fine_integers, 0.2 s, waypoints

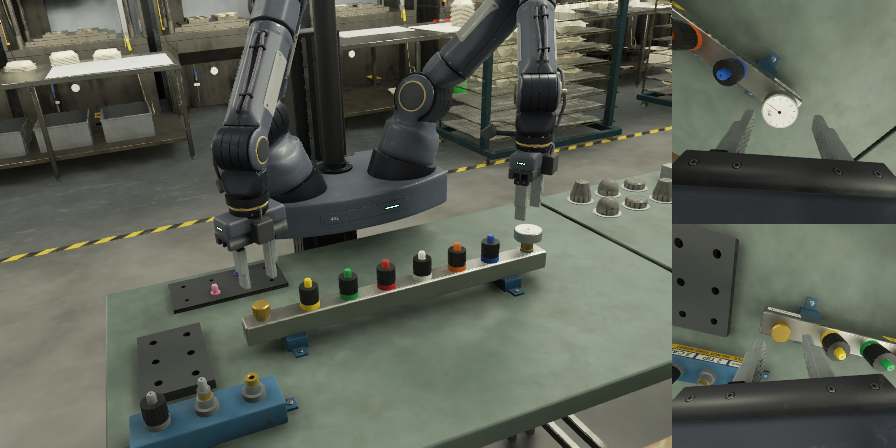R 414 -301 965, 0 0 -100, -34 94 0, 42. L 411 248 976, 0 -1 -100, -53 85 -1, 68. Base. Camera 1267 -440 1437, -86 29 -41, 34 94 -7
41373,-30091,96512,5376,-30952,68,4197,41115,24787,97639,-8636,30182,-129,6770,0,0,0

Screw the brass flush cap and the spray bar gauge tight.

38094,-30135,100214,12090,-28991,67,4197,37831,24738,100697,-15231,27538,-74,6770,-14,11,1
